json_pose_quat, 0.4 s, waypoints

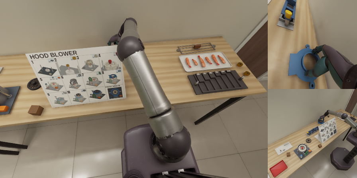R 732 185 27, -1 0 -100, 49 87 0, 72, tips 15 5 126, 24 92 126, 7 92 125, -10 40 60, -21 39 54. Base. Camera 11 146 645, 51 -7 -86, -13 -99 0
{"arm": {"position": [0.732, 0.185, 0.027], "rotation": [0.003, -0.253, -0.967, 0.002], "gripper": 0.072, "thumb": [0.015, 0.005, 0.126], "index": [0.024, 0.092, 0.126], "middle": [0.007, 0.092, 0.125], "ring": [-0.010, 0.040, 0.060], "little": [-0.021, 0.039, 0.054]}, "base": [0.000, 0.000, 0.000]}

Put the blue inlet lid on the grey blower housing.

{"arm": {"position": [0.732, 0.185, 0.046], "gripper": 0.057, "thumb": [0.019, 0.061, 0.111], "index": [0.022, 0.063, 0.124], "middle": [0.006, 0.060, 0.118], "ring": [-0.010, 0.041, 0.057], "little": [-0.021, 0.040, 0.052]}}
